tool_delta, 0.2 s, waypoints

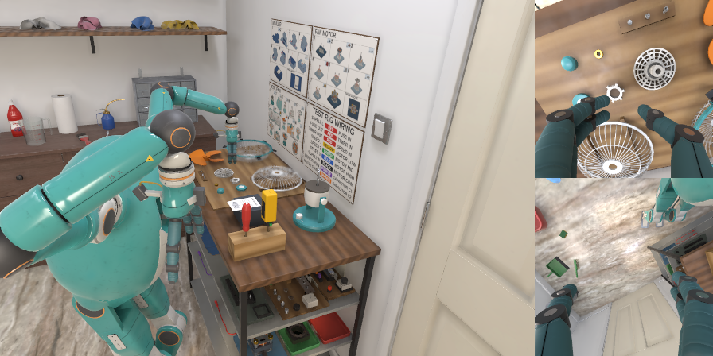R -143 442 577, 2 100 0, 8 0 100, 126, tips 0 -75 146, 12 74 147, -12 74 147. L -139 700 1608, 2 100 0, -5 0 100, 37, tips 0 28 145, 12 -27 146, -12 -27 146. Base. Camera 821, 1 44 90, 100 -3 0

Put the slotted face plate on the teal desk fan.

R499501500i500500500m500500500 L546562520499504500499i500500500m500500500 B500500500
